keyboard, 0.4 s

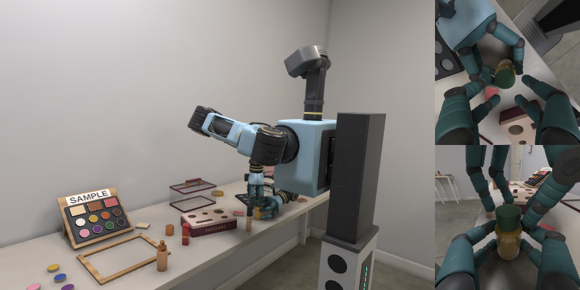R 193 463 1130, -77 23 -59, -61 0 79, 28, tips 19 -21 130, 19 24 131, -19 26 131, -19 -23 130. L 175 414 1128, 1 100 1, 3 1 -100, 46, tips 19 30 131, 19 -32 131, -19 -20 129, -19 20 129. Base. Camera 497, 0 15 99, 100 -3 0

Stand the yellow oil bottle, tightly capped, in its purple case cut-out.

R> x15 L> d11 r1 s11 q46 x1 index 0 5 0 middle 0 -3 1 ring 0 3 0
